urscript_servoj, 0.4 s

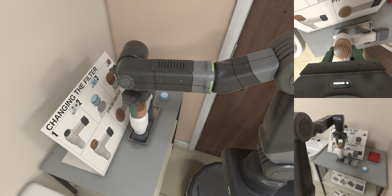R joints 3 28 66 0 86 -162, 571 -97 1035, 0 0 -100, -37 -93 0, 57. Torso joints 350. Base. Camera 488 311 1558, 8 -66 -75, -99 -10 -2
servoj([0.0611, 0.4923, 1.1457, -0.0018, 1.5048, -2.8267])
rq_move(123)
set_torso([0.350])
set_base([0.000, 0.000, 0.0000])

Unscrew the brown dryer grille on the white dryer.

servoj([0.0608, 0.4924, 1.1474, -0.0018, 1.5040, -2.9391])
rq_move(88)
set_base([0.000, 0.000, 0.0001])
